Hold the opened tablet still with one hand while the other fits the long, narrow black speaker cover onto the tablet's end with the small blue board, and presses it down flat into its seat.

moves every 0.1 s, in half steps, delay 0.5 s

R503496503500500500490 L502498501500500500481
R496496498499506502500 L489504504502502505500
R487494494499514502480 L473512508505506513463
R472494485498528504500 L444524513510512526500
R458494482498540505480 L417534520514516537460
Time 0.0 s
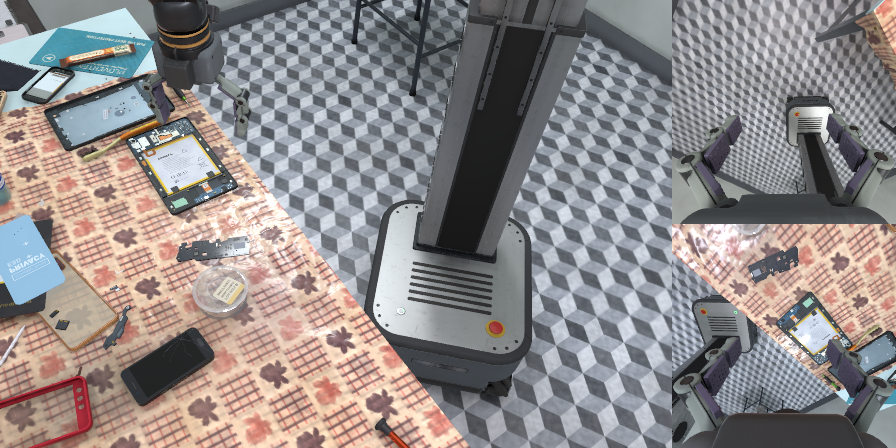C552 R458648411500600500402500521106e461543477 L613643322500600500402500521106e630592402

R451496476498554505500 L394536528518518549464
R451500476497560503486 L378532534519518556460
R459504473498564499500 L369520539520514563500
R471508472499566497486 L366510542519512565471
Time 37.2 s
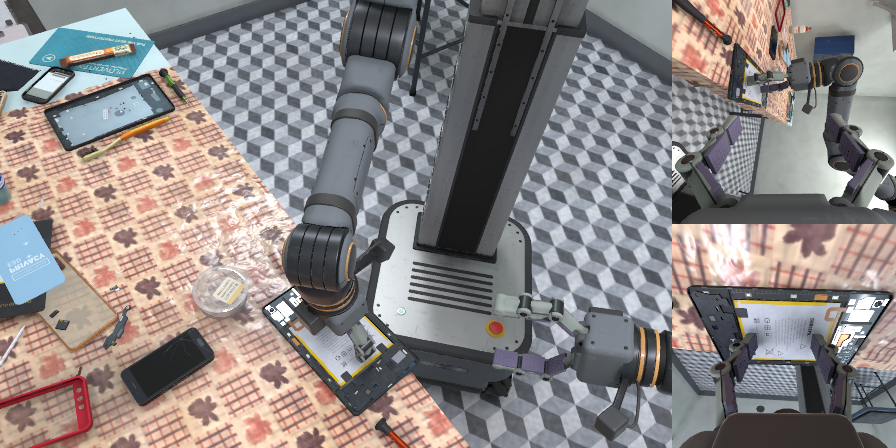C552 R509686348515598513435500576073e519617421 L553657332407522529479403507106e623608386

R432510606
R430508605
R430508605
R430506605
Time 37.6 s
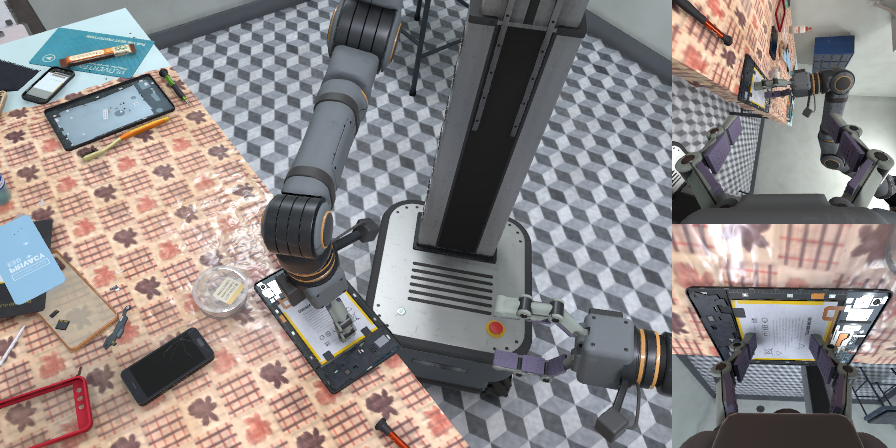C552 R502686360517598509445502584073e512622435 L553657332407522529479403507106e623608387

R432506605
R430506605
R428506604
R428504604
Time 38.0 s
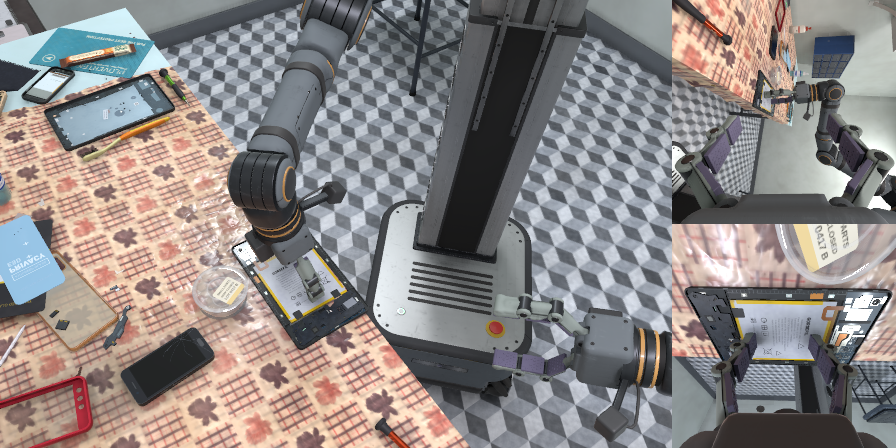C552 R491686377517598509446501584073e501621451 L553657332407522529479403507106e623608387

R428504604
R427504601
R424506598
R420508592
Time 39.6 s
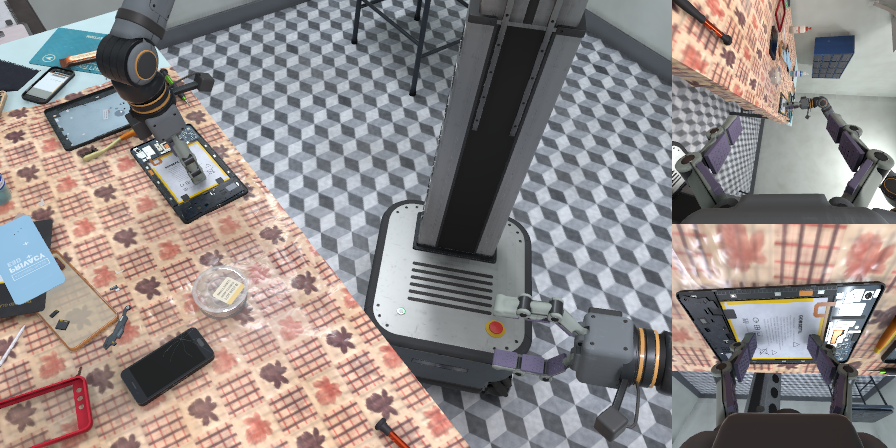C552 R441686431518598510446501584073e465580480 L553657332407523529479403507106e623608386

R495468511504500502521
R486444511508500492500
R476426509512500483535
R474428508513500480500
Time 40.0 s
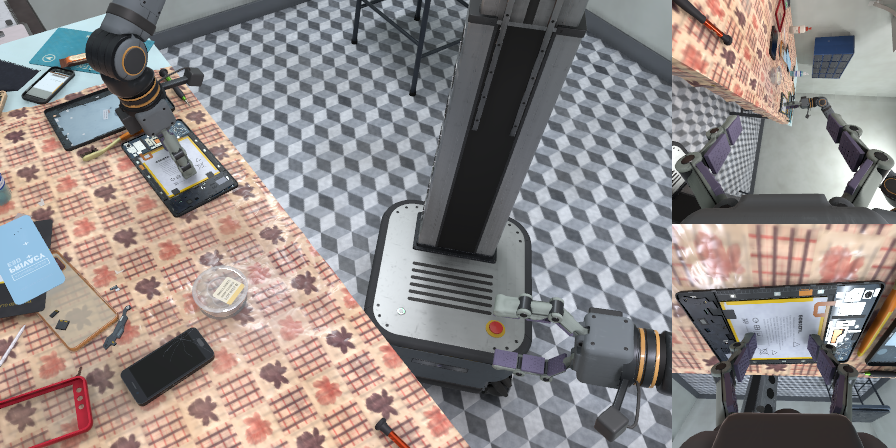C552 R438686433518598510446501584073e465580480 L553657332407522529479403507106e623608386

R479440508512500483500
R490464509507500488500
R497480507
hold
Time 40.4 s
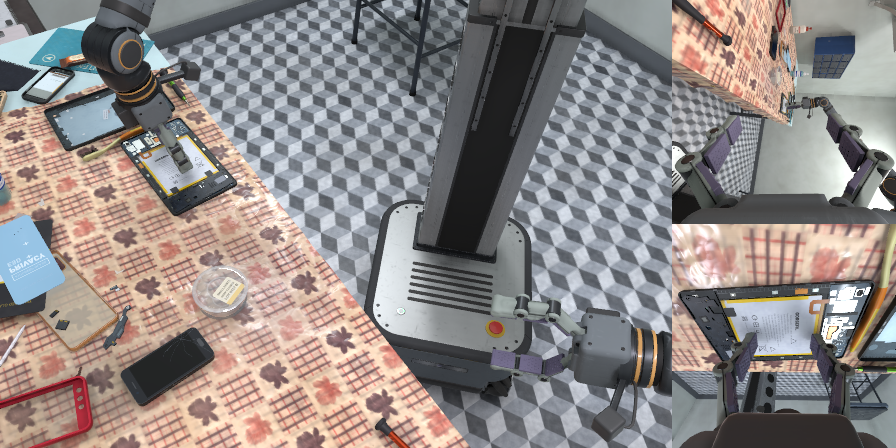C552 R436681435519597512446500584077e461571477 L552657332407523529478403507106e623608386

hold
hold
hold
hold
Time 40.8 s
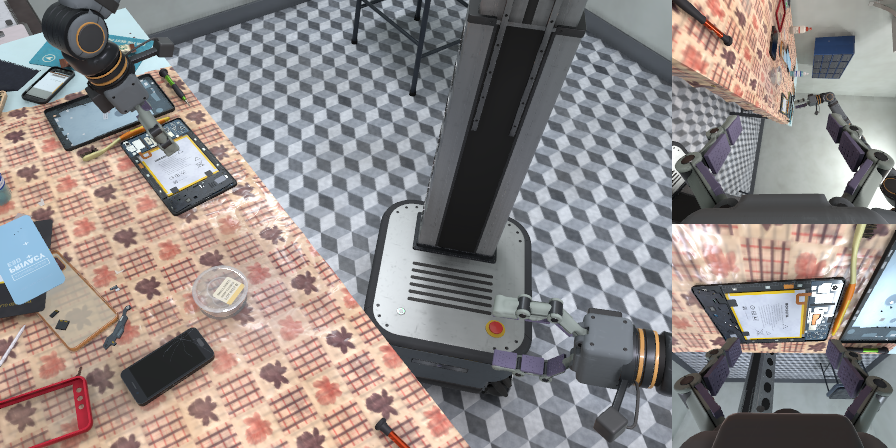C552 R432672435528594518446500584106e461572475 L552657332407523529479403507106e624608387

hold
hold
hold
hold
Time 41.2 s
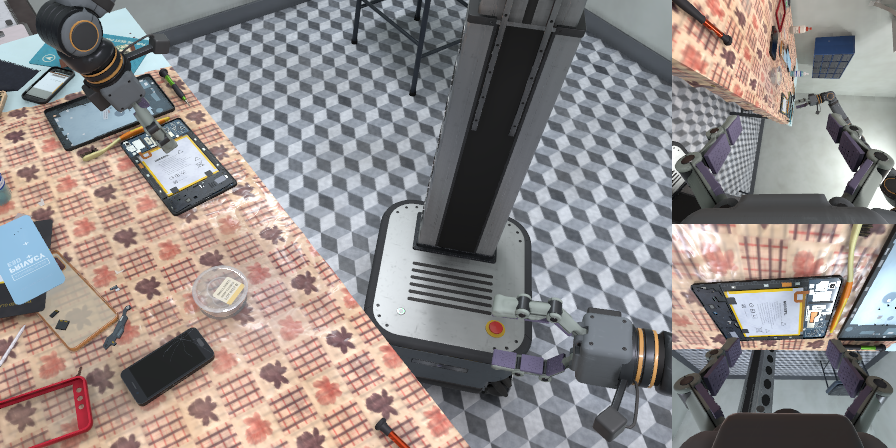C552 R432672435529594518446500584106e461572475 L552657332407523529479403507106e624608387

hold
hold
hold
hold
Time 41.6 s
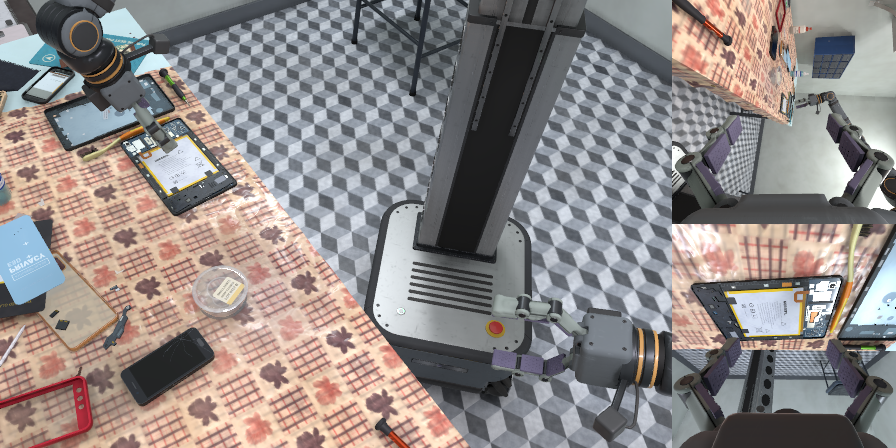C552 R432672435529594518446500584106e461572475 L552657332407523529479403507106e624608387

hold
hold
hold
hold
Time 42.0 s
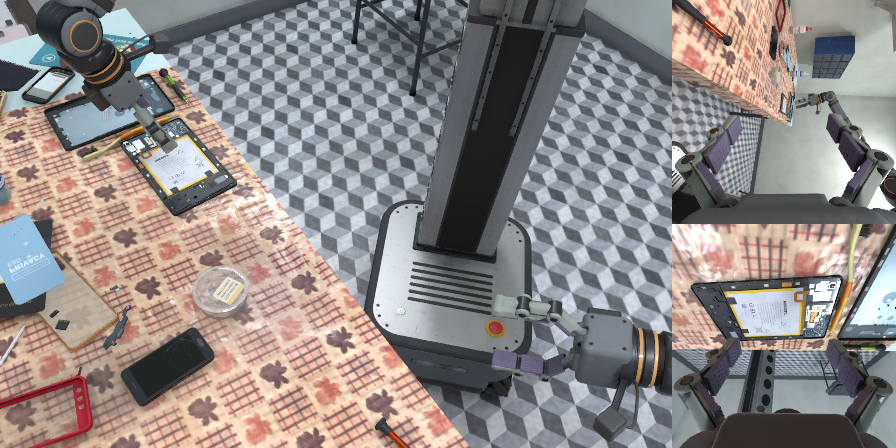C552 R432672435529594518446500584106e461572475 L552657332407523529479403507106e624608387

done
